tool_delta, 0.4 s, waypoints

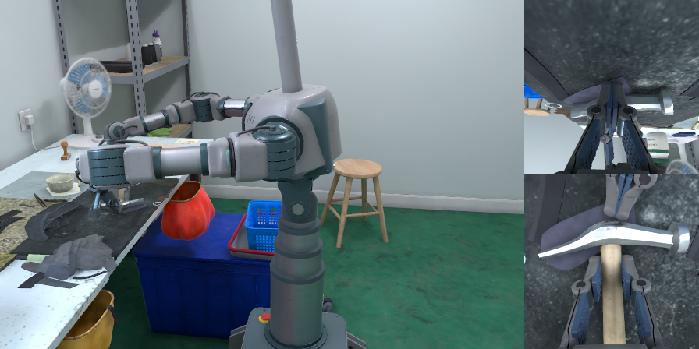R -456 604 1393, 7 94 -34, -97 -1 -23, 21. L -450 604 1321, 7 84 53, -99 0 13, 0. Base. Camera 1374, 0 35 94, 100 0 0

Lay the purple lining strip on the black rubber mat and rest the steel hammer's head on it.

R500500503500500499524 L503500505501501500500 B501500500
